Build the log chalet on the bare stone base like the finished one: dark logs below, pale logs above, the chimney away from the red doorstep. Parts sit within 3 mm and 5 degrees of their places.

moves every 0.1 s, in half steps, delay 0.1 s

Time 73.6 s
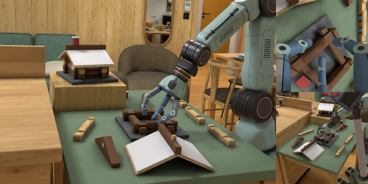C514 R516587527449583479434478572048t500468646i529516647m473515646e612493581

R466482501500482502500
R462490501500480502500i499500500
R460494503500478502500
R458496503500476504500
R456498501500474504500
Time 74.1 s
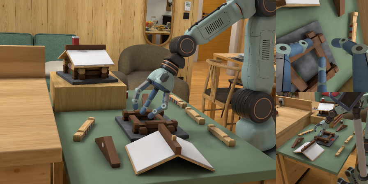C514 R507583527453583469422477558046t500469646i527515647m473516646e610492576

R450500501500472504500
R442500501500466504500
R432502501498460506500
R418504502498454506500
R410506502498450506500
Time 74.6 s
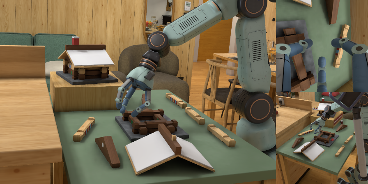C514 R491583527462581455409474531046t500469646i527515647m473516646e595494569

R408506500496448506500
R414506500496452506500
R418508500496456506500
R426508499496460504500
R436508499496464504500
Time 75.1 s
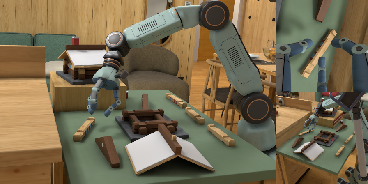C514 R468585527483578440405470489046t500469646i527515647m473516646e564505567

R450506501496472504500
R470504501498484504500
hold
hold
hold
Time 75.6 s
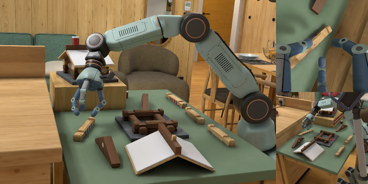C514 R460586527492577436409468473046t500469646i527515647m473516646e549517567

R500518494
R502536490500500498500
R502542492
R500536498
R500528500
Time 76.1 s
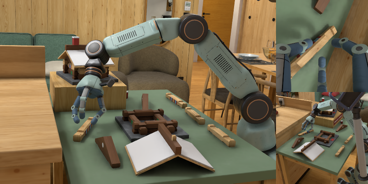C514 R460593526492577436409468473046t500469646i527515647m473516646e548518567

R500522500
R500516500
R500510500
hold
hold
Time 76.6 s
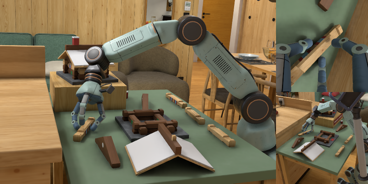C514 R460598525492577436409468473046t500469646i527515647m473516646e546519567

R500500500
hold
Rt500509500i501501500m509495500
Rt500512500
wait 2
Rt500503500m502498500
Rt500504500m504497500
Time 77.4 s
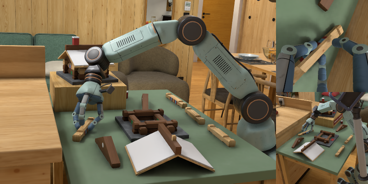C514 R460598525492577436409468473034t500480647i528516647m480512647e546519567

Rt500505499m505496499
Rm506494498
Rt500504497m506493496
Rm506492495
hold
hold
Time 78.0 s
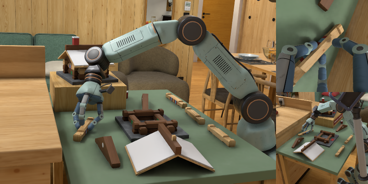C514 R460598525492577436409468473033t500480647i528516647m482511646e546519567

hold
R500482500
R504464502
R526454507500494500500
R550452515500486498500
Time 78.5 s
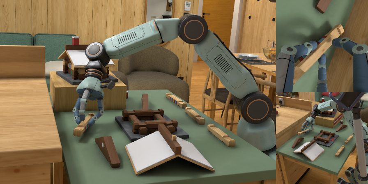C514 R461593526492577436409468473033t500480647i528516647m482511646e548518567

R572458521500478498500
R587470524500474498500
R593480526500472496500
R597486528500470496500
R593492526500472496500
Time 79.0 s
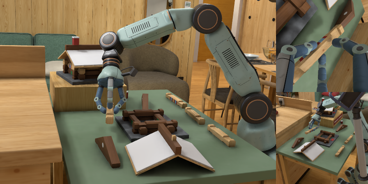C514 R483584532507577436417470454033t500480647i528516647m482511646e559509569

R587494524500474496500
R570496521502478496500
R550498515502484498500
R528500507500490498500
hold
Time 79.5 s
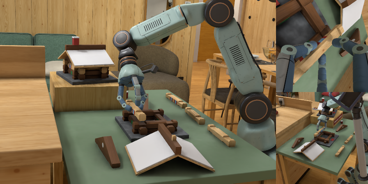C514 R502583537520577439426471439033t500480647i528516647m483511646e569503569

hold
hold
R500510500504498500500
R500518500506496498500
R498520500
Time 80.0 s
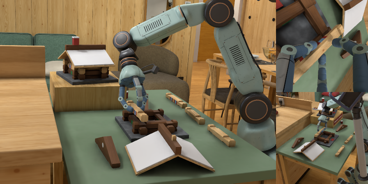C514 R503584537522578441427473437033t500480647i528516647m482511646e569503569

R498518500
R500516500
R502512500
R500508500
R500504500
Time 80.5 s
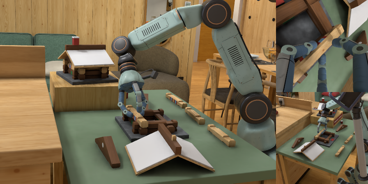C514 R503588537523578442428474436033t500480647i528516647m483511646e567504569

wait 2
Rt500501500m499500501
R500502500m500500501
Rt500499500i501501500m499500500
Rt500497500i503502500m498501499
Rt500495500i505503500m496502499
R500494500t500489500i503501500m491504500
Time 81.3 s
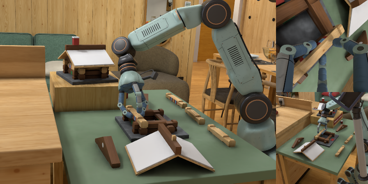C514 R502589537523578442428474436037t500477647i529517647m481512646e567504569

R500482500t500492500i499499500m493503501
R502470500i495497500
R516458498500500502500
R532452493500500504500i497498500m499500500
R556468489500498506500
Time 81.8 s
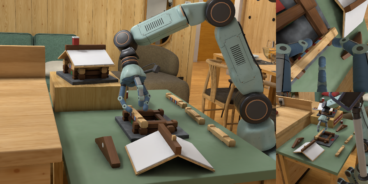C514 R505582537522578442428473436047t500468647i527516647m474516647e570502569

R572494487500496508500
R564510489502498506500
R546512491502498504500
R522508496
hold
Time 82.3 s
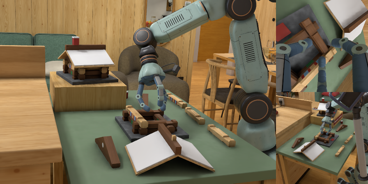C514 R519581534519580443431470435046t500468647i527516647m473515647e586496568

R500500500
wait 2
B499498500
B498495500
B496491500
B495488500
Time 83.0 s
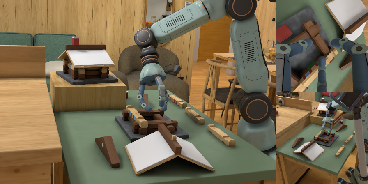C514 R520581536519580443431470434046t500468647i527516647m473515647e587496569

B494484500
B492481500
B491479500
B489475500
B488473500
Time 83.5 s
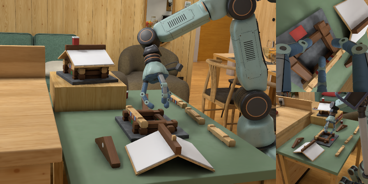C514 R523581546519580443431470434046t500468647i527516647m473515647e590496578

B487470500
B487468500
B486466500
B485464500
B485463500
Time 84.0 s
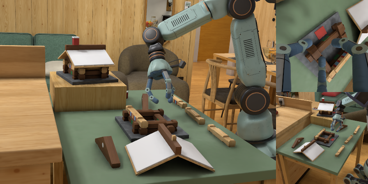C514 R528581564519580443431470434046t500468647i527516647m473515647e595496595

B484462500
B484462500
B484461500
B484461500
B483461500
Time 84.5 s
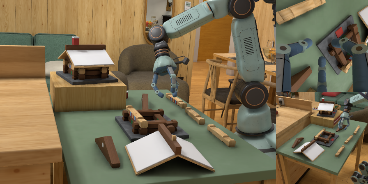C514 R534581585519580443431470434046t500468647i527516647m473515647e601496617

B484463500
B485464500
B486465500
B486465500
B486468500
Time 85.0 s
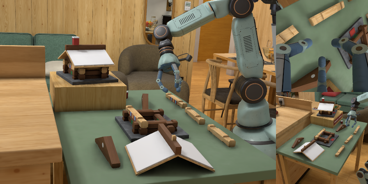C514 R540581607519580443431470435046t500468647i527516647m473515647e607496638

B487470500
B488473500
B490475500
B491478500
B492481500
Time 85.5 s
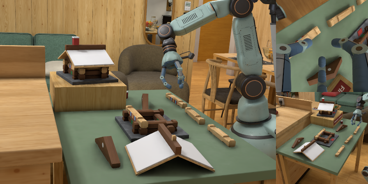C514 R545581623519580443431470435046t500468647i527516647m473515647e612496655

B493485500
B495488500
B497491500
B498494500
hold
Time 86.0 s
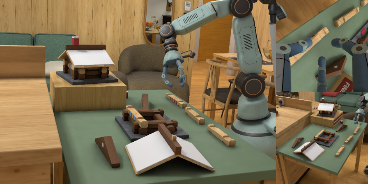C514 R547581630519580443431470435046t500468647i527516647m473515647e614496663

hold
hold
hold
R500502500
R500518498
R500536498
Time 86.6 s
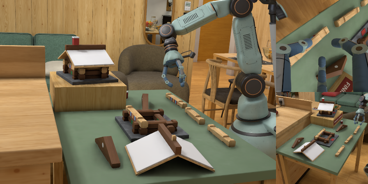C514 R547581630519580443431470435046t500468647i527516647m473515647e614496664

R500544498
R500544498
R500540498
R500536500
R500530502
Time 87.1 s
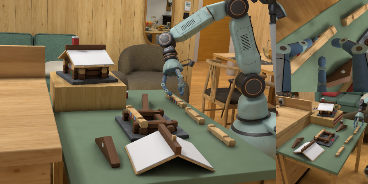C514 R547592630519580443431470435046t500468647i527516647m473515647e609497664

R500524502
R500516500
R500510500
hold
R500500500
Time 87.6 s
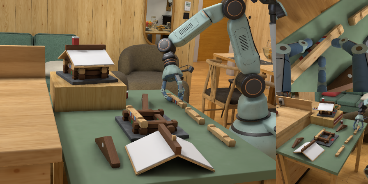C514 R547598630519580443431470435046t500468647i527516647m473515647e606498664

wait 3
Rt500511500i501501500m508495500
Rt500512500
Rm507496500
hold
Rt500503499m503498500
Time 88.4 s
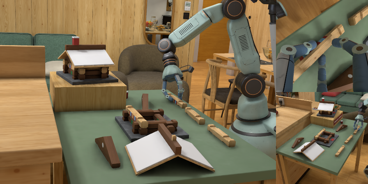C514 R547598630519580443431470435035t500479647i528516647m480512647e606498664

Rt500504499m504497500
Rt500505498m505496499
Rt500506498m506495498
Rm506494496
Rt500506497m507493495
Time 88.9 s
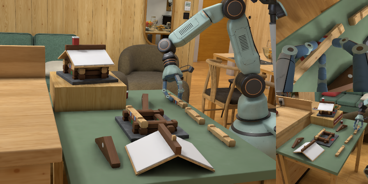C514 R547598630519580443431470435033t500481647i528516647m481512648e606498664

hold
hold
R500482500
R498464496
R494452476
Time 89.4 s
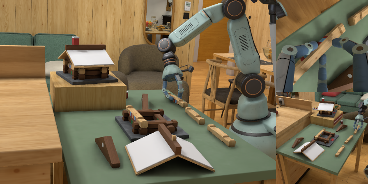C514 R547596630519580443431470435032t500481646i528516647m482512646e607498664

R489446452500502500500
R483456430
R478466412
R474478402500502500500
R474484402
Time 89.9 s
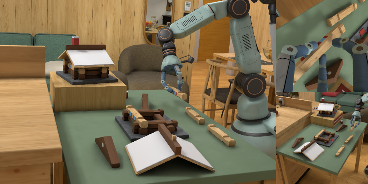C514 R543584615519580443430470435032t500481646i528516647m482512646e609497662

R474490402
R474494402
R474496398500502502500
R474498400
R474500402498502500500
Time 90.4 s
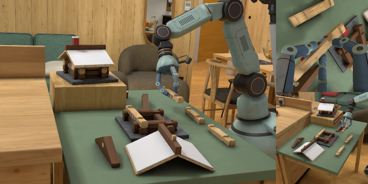C514 R536581588518581444430471435032t500481646i528516647m482512646e600502656

R474502400498504500500
R474504400
R474506400
R474506404
R476506412498502500500
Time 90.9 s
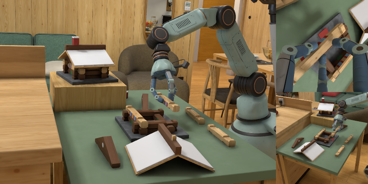C514 R529582561517581444429471436032t500481646i528516647m482512646e589511643

R481506426
R487506446
R493502474500502502500
hold
hold
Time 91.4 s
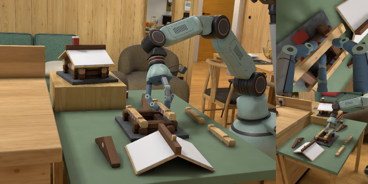C514 R525583544516581444428471437032t500481646i528516647m482512646e582520633

R500500500498500500500
hold
hold
R500508502502500498500
R502516502504502496500
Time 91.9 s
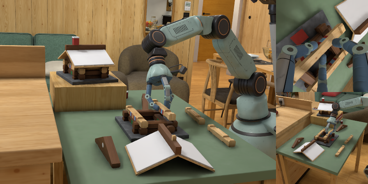C514 R525583544516581443428470438032t500481646i528516647m482512646e582519633

R502520502
R502518502500500500500
R500514500
R498512500
R500510500t500500501m499498501
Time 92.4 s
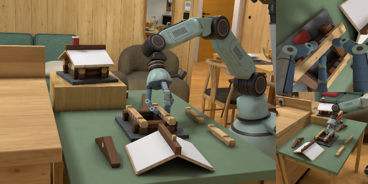C514 R525587544517581444427472438032t500481646i528516647m483512646e582520633

R500510500t500499501m497496502
Rt500499501m495494502
Rt500501500m496493501
Rt500503500m499493499
Rt500504499m503495497
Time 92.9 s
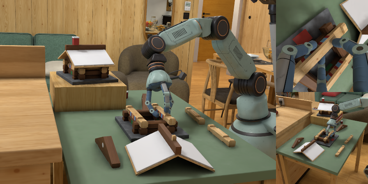C514 R525589544517581444427472438035t500479648i528516647m478510648e581521632

hold
R500500500
R500496500
R498496502
R498498504500498498500
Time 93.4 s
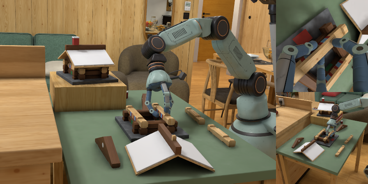C514 R525589544517581444427472438035t500480648i528516647m478509647e581521632

R498504504
R500508502
R500510500
R500510500
R500508498
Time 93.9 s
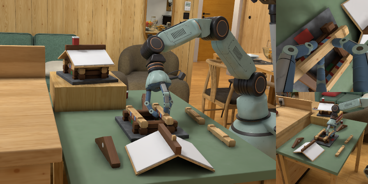C514 R525589545518581444427473437035t500480647i528516647m478509647e581521632

Rt500501498i499499500m507502499
Rm510503499
Rt500502497i497498500m513504498
Rt500502498i497499500m507500498
Rt500501500i499500500m498498500
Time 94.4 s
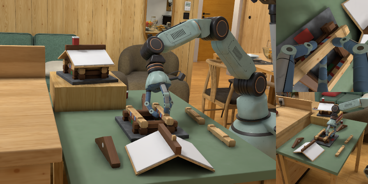C514 R525590545518581444427472437034t500480646i529516647m485514647e581521632

Rt500499501i501501500m492497501
Rt500497501i503502500m492501501
R502500498t500495500i505503500m492501500
R502490500t500490500i506504500m492503499
R500480500i503503500m494501499
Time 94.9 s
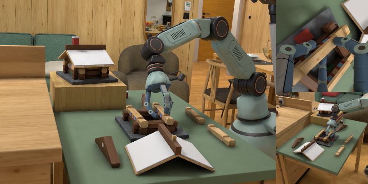C514 R525590545518581444427473437041t500477647i532517647m479514647e581521632

R500470500t500495500i498500500
R500468500i494497500
R500480500i492496500
hold
hold
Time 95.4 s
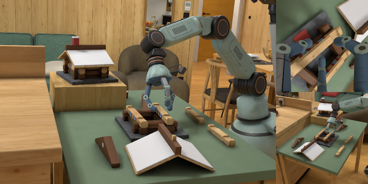C514 R525584545518581444427473437049t500469647i530517647m473515646e582520633

hold
R498504498496506502500
R498512496494510504500
R500514500496508504500
R500514500
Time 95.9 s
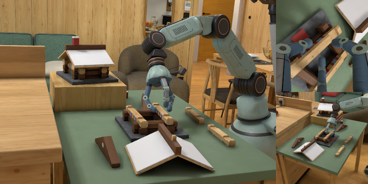C514 R525585545515580442425470440046t500469647i527516647m473515646e583519634

R500510500
R500506500
hold
hold
Rt500512500i501500500m509495500
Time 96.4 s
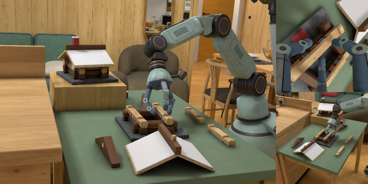C514 R525587544513580441425469442046t500469647i527516647m473515646e583518634

hold
hold
hold
Rt500503500m503498500
Rt500504499m505497499
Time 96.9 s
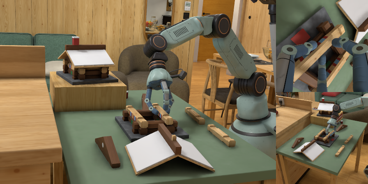C514 R525587544513580441425470442034t500480647i528516647m480512647e583518634

Rt500505499m506496499
Rt500505498m507495498
Rm506493497
Rt500505497m506492495
hold
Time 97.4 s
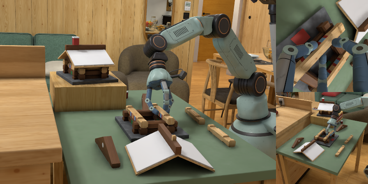C514 R525587544513580441425470442032t500481647i528516647m482512648e583518634

hold
R500498500
R500494500
R500494502502496502500
R502498504502494502500
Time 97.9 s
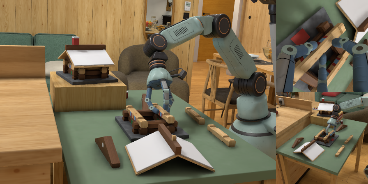C514 R525586545513580441425469441032t500480647i528516647m483511646e583518634

R502500502502496502500
hold
R500500500
hold
hold
R500504500502500498500
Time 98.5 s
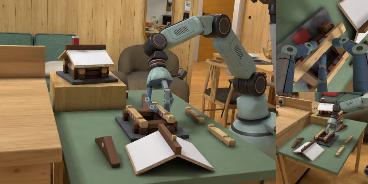C514 R525586545514581443427469439032t500480647i528516647m483511646e583518634

R502506498504500496500
R502508498
R500510500
R500508500
R500506500
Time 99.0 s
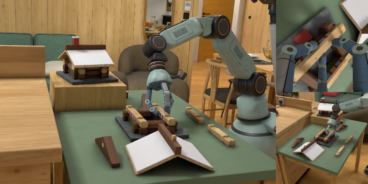C514 R525588545515582444426472438032t500480647i528516647m483511646e582520633

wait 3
Rt500501500m499499500
Rt500501500m501500500
Rt500498500i502501500m498501500
Rt500496500i504502500m497501500
R500498500t500489500i505503500m492503500
R500494500i502501500m492503500
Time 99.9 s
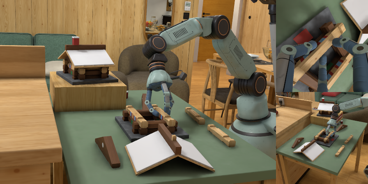C514 R525589545515582444426472438036t500478647i529517647m481513646e582520633

R500480500i497499500
R504468504t500498500i495497500m497501500
R522466522i496498500
R545472541498502500500
R561484559
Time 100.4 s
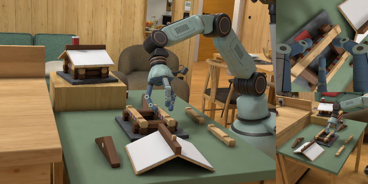C514 R527583547515582444426472438047t500469647i528516647m474516646e585517635

R569500565
R573508569500502500500
R575512573
R575514573498502498500
R573516569
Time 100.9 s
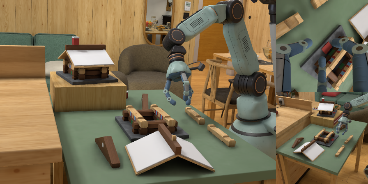C514 R546583564513581442425470441047t500469647i527516647m474516646e601502651

R559514555500502500500
R543512539
R522506520
R506502506
R500500500
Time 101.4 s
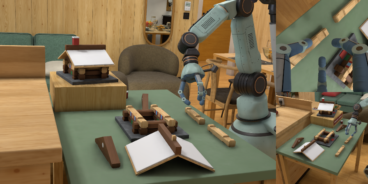C514 R560586577512580441424469443047t500469647i527516647m473516646e613496661

hold
hold
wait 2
R500500498
hold
hold
